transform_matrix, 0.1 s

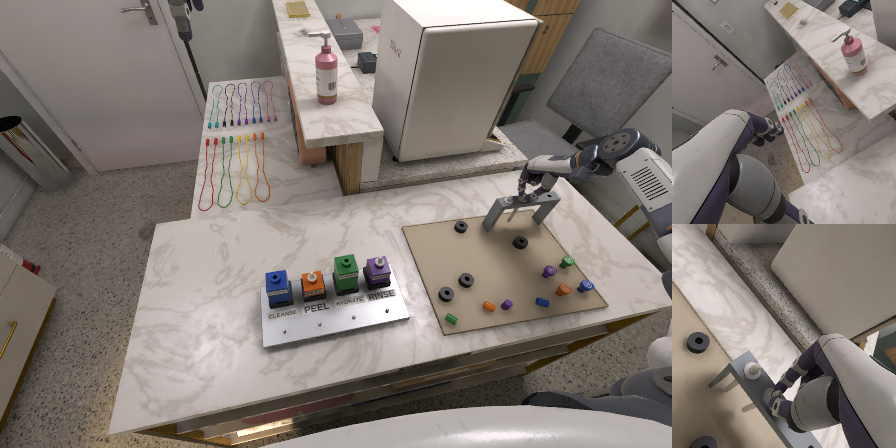R 563 -615 138, 0 0 -100, 94 34 0, 0, tips 15 37 124, 16 55 126, 6 43 68, -10 40 60, -21 39 55. L 620 81 560, 0 0 -100, -100 0 0, 96, tips 15 12 123, 21 -106 124, 4 -106 125, -13 -107 122, -28 -104 102. Base. Camera 125 -16 688, 62 -13 -77, -20 -98 0
right matrix: -0.335 0.942 0.004 0.563 0.942 0.335 -0.002 -0.615 -0.004 0.003 -1.000 0.138; gripper: 0.000; thumb: 0.015 0.037 0.124; index: 0.016 0.055 0.126; middle: 0.006 0.043 0.068; ring: -0.010 0.040 0.060; little: -0.021 0.039 0.055
left matrix: 0.000 -1.000 0.000 0.620 -1.000 0.000 0.000 0.081 0.000 0.000 -1.000 0.560; gripper: 0.096; thumb: 0.015 0.012 0.123; index: 0.021 -0.106 0.124; middle: 0.004 -0.106 0.125; ring: -0.013 -0.107 0.122; little: -0.028 -0.104 0.102
base: 0.000 0.000 0.000

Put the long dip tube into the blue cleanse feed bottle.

right matrix: -0.335 0.942 0.004 0.563 0.942 0.335 -0.003 -0.615 -0.004 0.003 -1.000 0.166; thumb: 0.016 0.043 0.122; index: 0.017 0.049 0.124; middle: 0.006 0.043 0.065; ring: -0.010 0.040 0.058; little: -0.021 0.040 0.053
left matrix: 0.001 -1.000 0.000 0.620 -1.000 -0.001 0.000 0.081 0.000 0.000 -1.000 0.560
